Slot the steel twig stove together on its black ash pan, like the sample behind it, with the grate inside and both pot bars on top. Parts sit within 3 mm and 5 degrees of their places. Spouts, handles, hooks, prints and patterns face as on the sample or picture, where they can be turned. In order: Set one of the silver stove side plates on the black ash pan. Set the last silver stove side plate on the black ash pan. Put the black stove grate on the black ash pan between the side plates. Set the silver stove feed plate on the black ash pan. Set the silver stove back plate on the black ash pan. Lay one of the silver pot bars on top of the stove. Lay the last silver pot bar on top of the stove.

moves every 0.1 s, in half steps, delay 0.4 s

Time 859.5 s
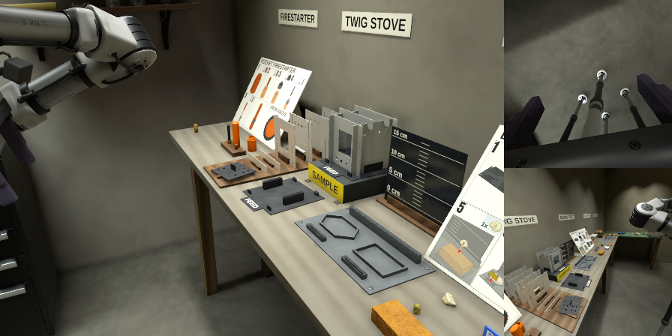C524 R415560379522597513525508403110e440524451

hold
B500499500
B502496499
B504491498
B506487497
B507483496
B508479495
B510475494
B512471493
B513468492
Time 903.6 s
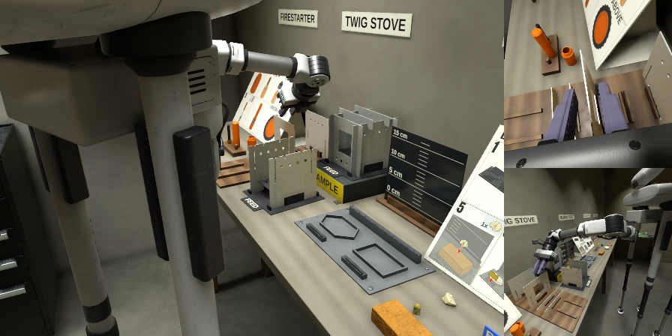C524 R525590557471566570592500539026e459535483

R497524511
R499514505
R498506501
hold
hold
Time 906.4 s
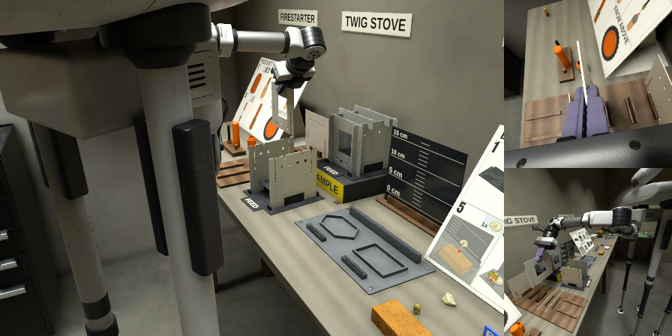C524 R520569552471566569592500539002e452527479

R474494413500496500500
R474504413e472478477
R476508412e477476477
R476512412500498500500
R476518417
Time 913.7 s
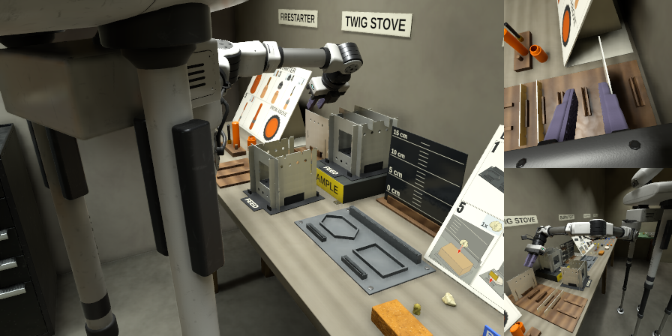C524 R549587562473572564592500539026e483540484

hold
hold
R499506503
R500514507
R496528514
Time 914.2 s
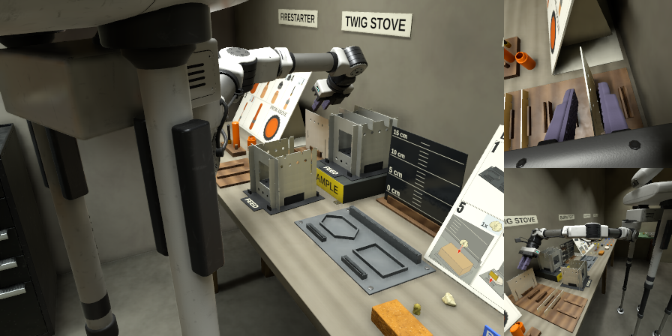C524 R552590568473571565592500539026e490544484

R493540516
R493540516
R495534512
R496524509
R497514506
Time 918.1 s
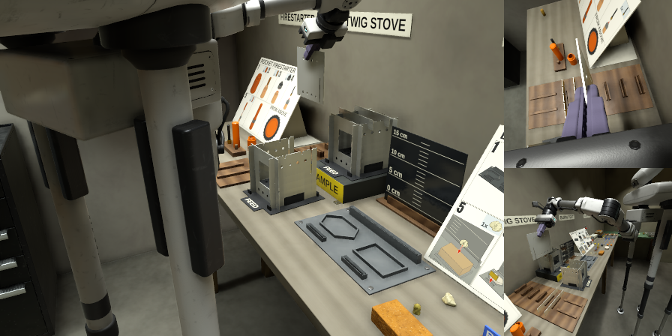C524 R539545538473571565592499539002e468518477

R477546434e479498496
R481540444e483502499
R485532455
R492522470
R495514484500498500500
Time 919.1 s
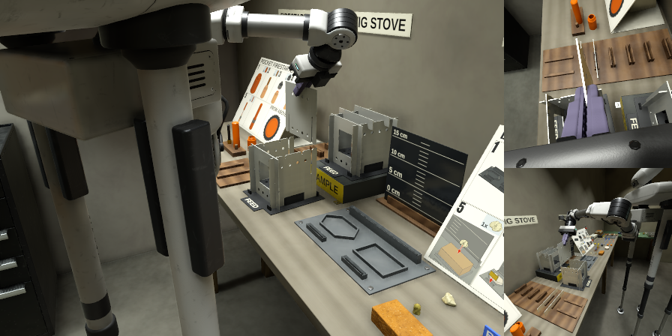C524 R529563509468571563589500545002e457520477

R500504500
R500512500
R500522500499500498500
R500532500
R499540498
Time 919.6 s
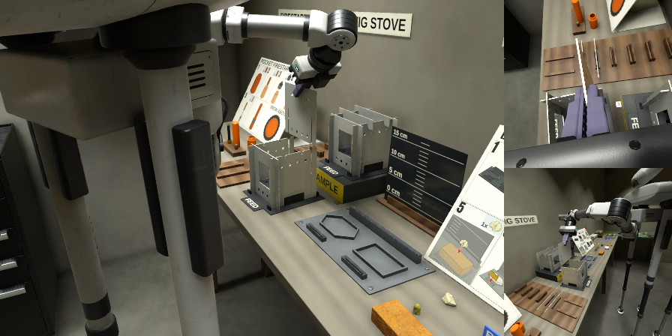C524 R529564509468571563589500546002e457520477

R499542498
R500544500
R500544500
R502544499
R501544497
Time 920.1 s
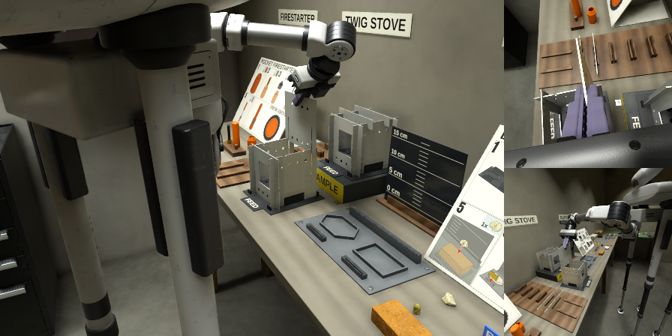C524 R529571509468571563589499546002e457523478

R499544498
R500542500
R500544500
R502544499
R499544498
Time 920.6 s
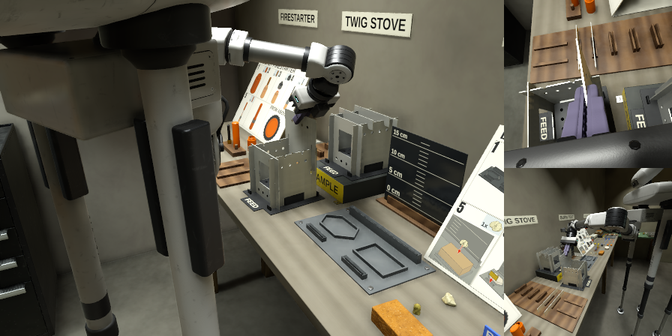C524 R529583509468571563589500546002e458528481

R499540498
R500534500
R502528499e510500501
R501518497e508486498
R499510498e507482496
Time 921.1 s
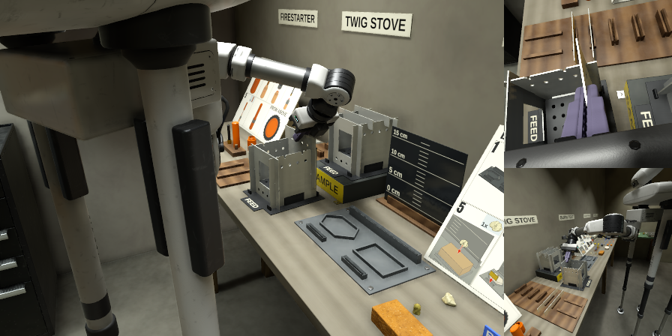C524 R529595509468571563589500546002e459534483

Re505488497
hold
hold
R500500500498500501524
hold
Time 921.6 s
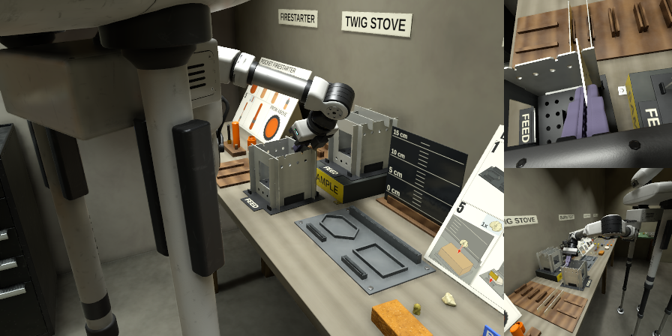C524 R529602509468571563589499546002e461534483

hold
hold
hold
hold
hold
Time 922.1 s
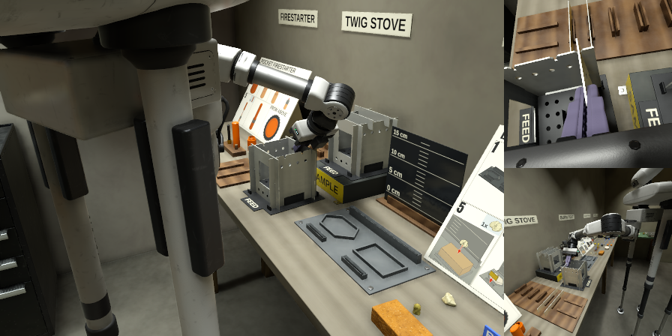C524 R529602509468571563589500546002e462533483

hold
hold
hold
R500496500500500500496
R500490500
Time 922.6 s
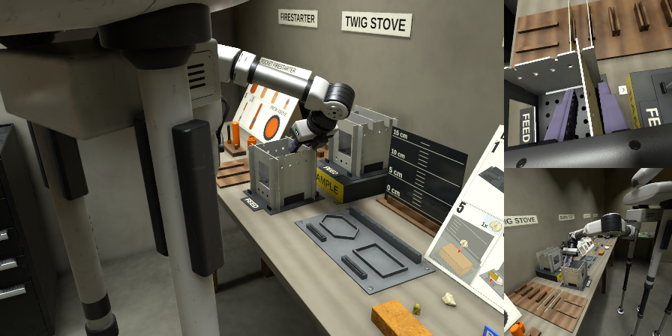C524 R529602509468571563589500546026e462533483

R500478500
R500470500
R498460501499502498500
R497454506495502496500
R492456518491502496500
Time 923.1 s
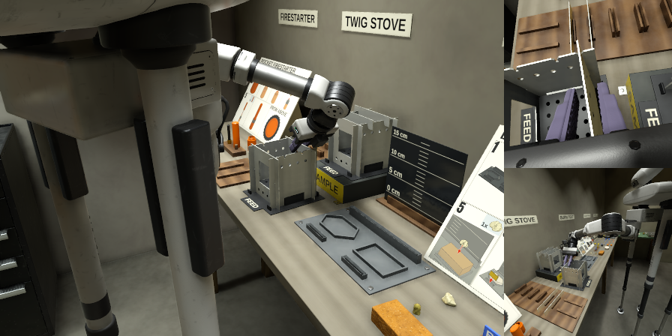C524 R529601509468571562589500546022e461533483

R488464530487504494500
R483476545484504493500
R478488557483504491500
R475506564483506491500
R473522567483506491500
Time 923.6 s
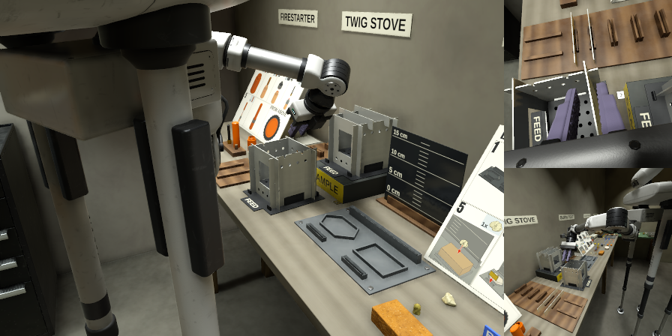C524 R528590512471575559590500544022e457528480

R472542570484504493500
R474554569487504494500
R473566567490504494500
R471570568494502497500
R471572568
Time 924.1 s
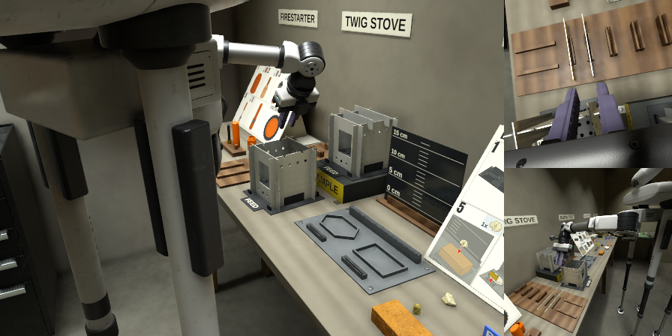C524 R522590528479585548592500540022e446531479

R475570564
R479562554
R483550542
R491534524
R495520512
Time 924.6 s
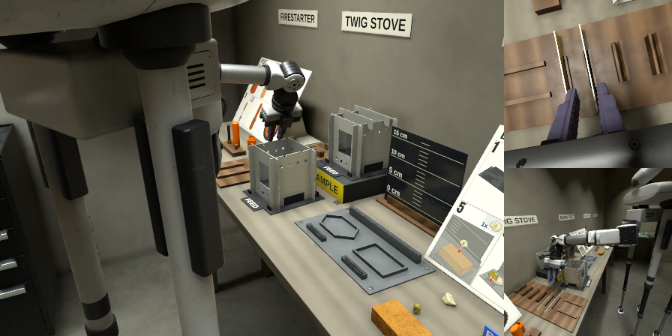C524 R514608546482589542592500539022e443543481

hold
hold
R502500499
hold
hold
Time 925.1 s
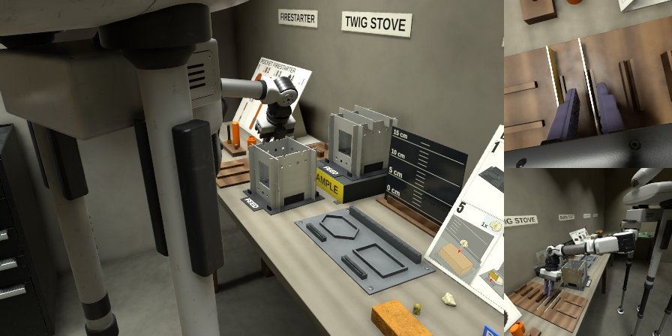C524 R511619554482589542592500539022e445551483

R499504503499500498500
R500508504
R499518505
R499524505
R499526505
R499522505
R498516504
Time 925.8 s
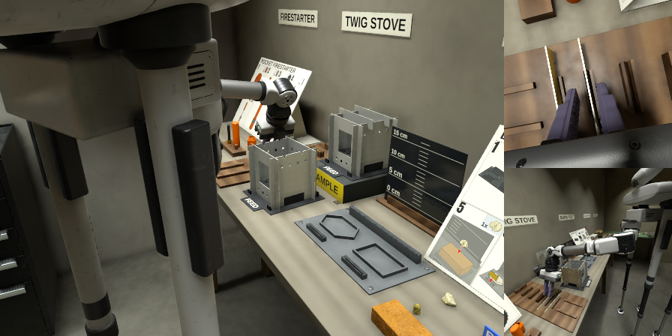C524 R511620555483589542592499539022e445551483

R499508503
hold
R500502500
R499500498498500501478
hold
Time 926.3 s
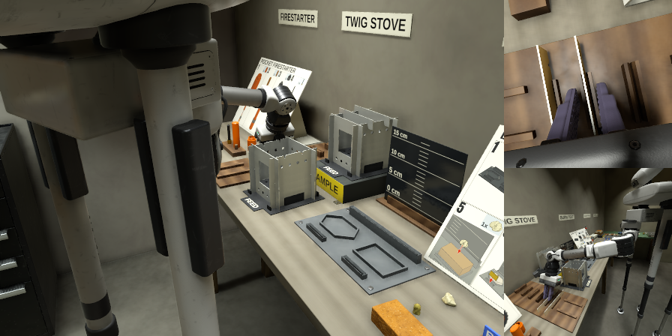C524 R511625556483589542592499539022e445555483

hold
hold
hold
hold
hold
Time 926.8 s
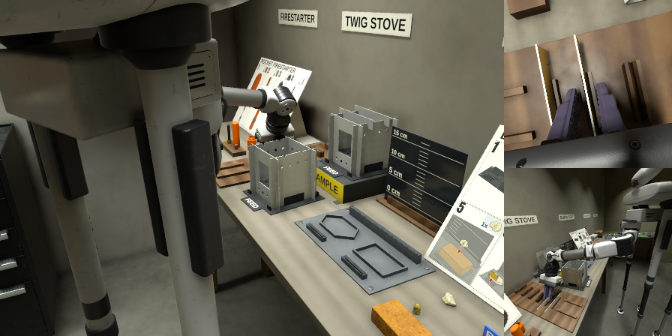C524 R511626556483589541592500538020e446555483

hold
R501494502
R501486502
R500472500
R500458500
R500444500
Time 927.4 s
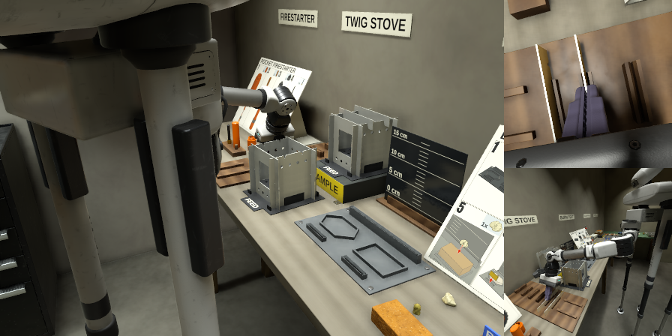C524 R511626556483589541592500538001e446555483

R502434499
R500428500
R501428497
R502428492
R502428485500498500500
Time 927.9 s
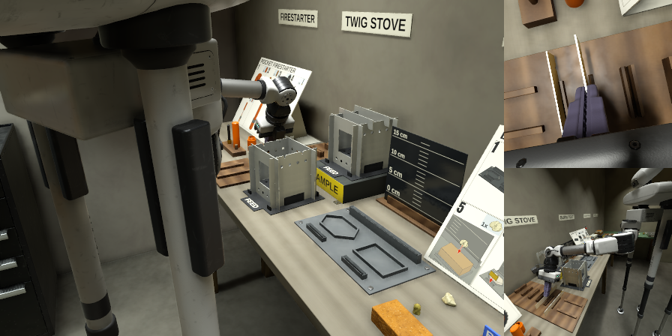C524 R511617556483589541592500538001e445550483

R508430470500494500500
R510434454500492500500
R516444437500492500500
R518458424500492500500
R521474418500494500500
